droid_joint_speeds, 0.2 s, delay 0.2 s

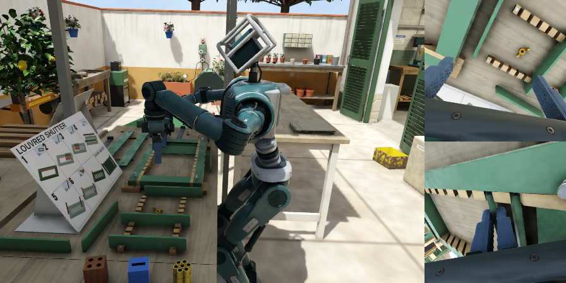R joints 74 49 -84 106 104 -55 -133, 438 -77 40, -1 65 -76, 1 -76 -65, 7. L joints 104 78 -84 111 -80 108 -130, 375 382 186, 0 0 -100, -27 96 0, 110. Torso joints 354. Base. Camera 172 1317 569, 2 -94 -34, -100 -3 3

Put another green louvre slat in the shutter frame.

[0.00, 0.00, 0.00, 0.00, -0.01, 0.01, 0.01, 0.85, 0.00, 0.00, 0.00, 0.00, 0.00, 0.00, 0.00, 0.00, 0.000, 0.000, 0.000, 0.00]
